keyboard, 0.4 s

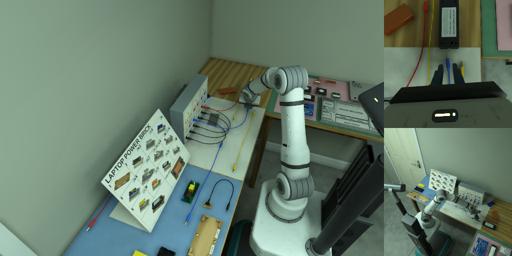R 323 923 1172, 14 87 48, 96 0 -29, 23. Base. Camera 965, -1 68 73, 100 1 0

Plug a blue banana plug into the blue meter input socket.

> d3 f20 w11
